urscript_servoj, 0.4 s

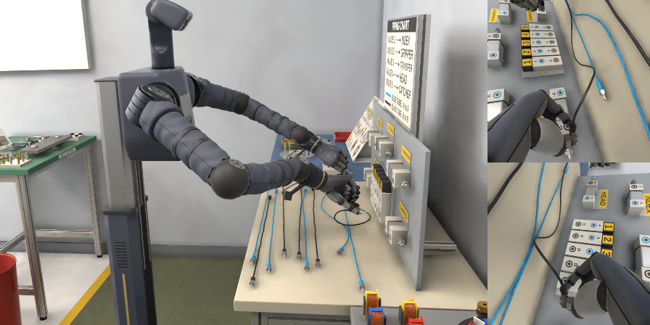R joints 58 36 -82 99 8 -47 8, 639 -108 94, 70 -33 -64, 44 90 2, 1, tips 13 36 125, 16 58 126, 7 45 66, -10 42 59, -21 41 53. L joints 59 61 -83 94 29 -17 -13, 641 305 88, 71 29 -64, -38 92 -1, 0, tips 13 -36 124, 16 -58 127, 7 -44 65, -10 -43 58, -21 -41 52. Torso joints 770. Base. Camera 473 -1475 604, -12 96 -26, 99 11 -3
servoj([1.0174, 0.6338, -1.4387, 1.7217, 0.1311, -0.8186, 0.1347]) # right
rq_move(253) # right
set_thumb([0.013, 0.036, 0.125]) # right
set_index([0.016, 0.058, 0.126]) # right
set_middle([0.007, 0.045, 0.066]) # right
set_ring([-0.010, 0.042, 0.059]) # right
set_little([-0.021, 0.041, 0.053]) # right
servoj([1.0306, 1.0616, -1.4550, 1.6483, 0.5008, -0.2909, -0.2219]) # left
rq_move(254) # left
set_thumb([0.013, -0.036, 0.124]) # left
set_index([0.016, -0.058, 0.127]) # left
set_middle([0.007, -0.044, 0.065]) # left
set_ring([-0.010, -0.043, 0.058]) # left
set_little([-0.021, -0.041, 0.052]) # left
set_torso([0.770])
set_base([0.000, 0.000, 0.0000])

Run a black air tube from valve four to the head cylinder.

servoj([1.1080, 0.6230, -1.5380, 1.6433, 0.3061, -0.5548, -0.0478]) # right
rq_move(254) # right
set_thumb([0.014, 0.047, 0.122]) # right
set_index([0.018, 0.047, 0.123]) # right
set_middle([0.007, 0.045, 0.064]) # right
set_ring([-0.010, 0.043, 0.057]) # right
set_little([-0.021, 0.042, 0.051]) # right
servoj([1.5459, 0.9830, -2.1570, 1.5252, 0.8891, 0.0855, -0.4296]) # left
rq_move(255) # left
set_thumb([0.015, -0.045, 0.121]) # left
set_index([0.017, -0.049, 0.124]) # left
set_middle([0.007, -0.044, 0.064]) # left
set_ring([-0.010, -0.043, 0.057]) # left
set_base([0.000, 0.000, 0.0003])
